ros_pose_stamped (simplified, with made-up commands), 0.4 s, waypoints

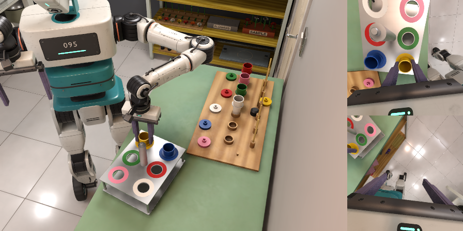R 341 -151 316, 0 0 -100, 0 -100 0, 128. L 418 212 101, 0 0 -100, -46 -89 0, 42. Base. Camera 1232 155 1055, -68 14 -72, 21 98 -1
right_pose: {position: {x: 0.3411, y: -0.1505, z: 0.3165}, orientation: {x: -1.000, y: 0.000, z: 0.000, w: 0.000}}
right_gripper: {position: 0.1280}
left_pose: {position: {x: 0.4180, y: 0.2124, z: 0.1009}, orientation: {x: 0.972, y: -0.234, z: -0.002, w: 0.001}}
left_gripper: {position: 0.0424}
base: {forward: 0.0000, left: 0.0000, turn_left: 0.000}

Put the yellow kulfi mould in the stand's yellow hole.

right_pose: {position: {x: 0.3410, y: -0.1506, z: 0.3164}, orientation: {x: -1.000, y: 0.000, z: 0.000, w: 0.000}}
left_pose: {position: {x: 0.4182, y: 0.2123, z: 0.0989}, orientation: {x: 0.972, y: -0.234, z: -0.002, w: 0.000}}
left_gripper: {position: 0.0554}
